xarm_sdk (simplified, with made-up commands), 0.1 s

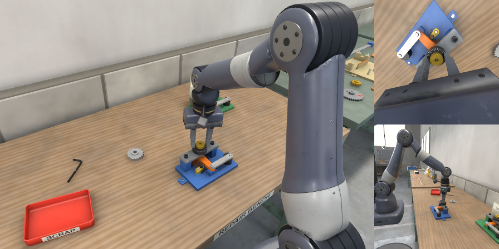R 487 -76 98, -1 0 -100, 44 90 0, 37. Base. Camera 14 365 641, 63 -51 -59, -60 -80 5
arm.set_servo_cartesian([486.6, -76.2, 97.8, -179.8, -0.4, 154.0])
arm.set_gripper_position(284)
base.move(0.0, 0.0, 0.0)

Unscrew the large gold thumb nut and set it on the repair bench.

arm.set_servo_cartesian([486.3, -75.6, 92.3, -179.8, -0.3, 154.1])
base.move(0.0, -0.1, 0.0)
